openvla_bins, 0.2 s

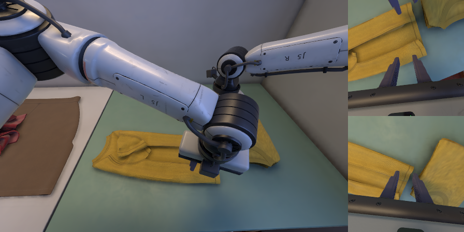R 140 63 497, 0 73 68, 99 -9 10, 38. L 79 153 395, 1 56 83, 96 23 -17, 37. Base. Head 3 45. Camera 1260, 0 -71 -71

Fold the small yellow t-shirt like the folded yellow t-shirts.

128 130 131 128 136 136 77 138 130 131 129 123 120 74 128 128 128 128 128
